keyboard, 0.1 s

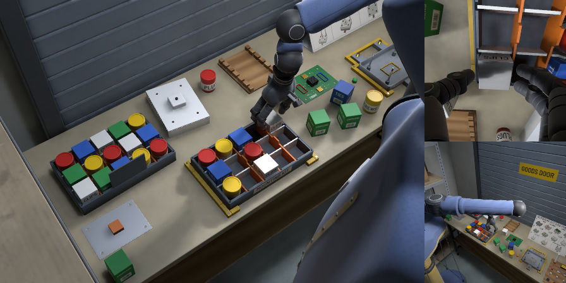R 196 1184 1016, -7 99 8, -81 -1 -58, 65, tips 0 -45 176, 15 43 178, -15 43 178. Base. Camera 1268, 0 79 61, 100 0 0

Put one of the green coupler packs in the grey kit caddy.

> d5 r9 e1 l1 z4 thumb 0 -3 0 index 0 3 0 middle 0 2 0
